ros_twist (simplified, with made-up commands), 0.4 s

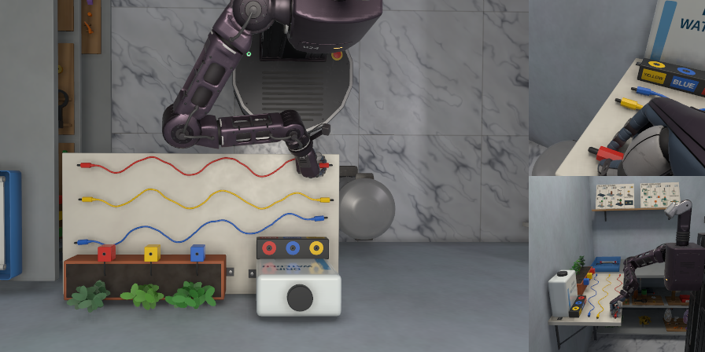R 396 33 12, 0 54 -84, 100 0 0, 3, tips 14 27 105, 14 48 106, 5 37 55, -8 34 49, -18 34 44. Base. Camera 399 -160 1207, 2 2 -100, 0 100 2

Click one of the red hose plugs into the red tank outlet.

twist: {linear: {x: 0.029, y: -0.019, z: 0.081}, angular: {x: -0.40, y: -0.26, z: 0.26}}
gripper: {position: 0.000}
thumb: {thumb_x: -0.002, thumb_y: -0.022, thumb_z: 0.009}
index: {index_x: -0.005, index_y: 0.021, index_z: 0.009}
middle: {middle_x: 0.000, middle_y: 0.001, middle_z: -0.003}
ring: {ring_x: 0.000, ring_y: 0.003, ring_z: -0.006}
little: {little_x: -0.001, little_y: 0.002, little_z: -0.003}
cmd_vel: {linear: {x: 0.000, y: 0.000}, angular: {z: 0.000}}
